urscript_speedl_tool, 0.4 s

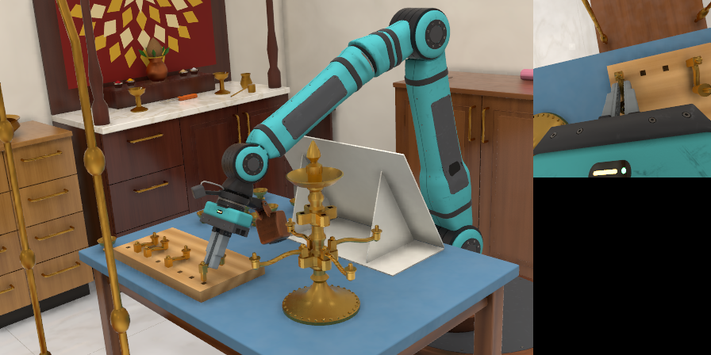R -156 576 1305, -38 86 -34, -68 0 74, 8. Base. Camera 642, -2 29 96, 100 7 0

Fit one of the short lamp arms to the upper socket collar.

speedl(in_tool([0.000, 0.000, -0.001, 0.00, 0.00, 0.00]), a=5)
rq_move(255)
set_base([0.000, 0.000, 0.000])
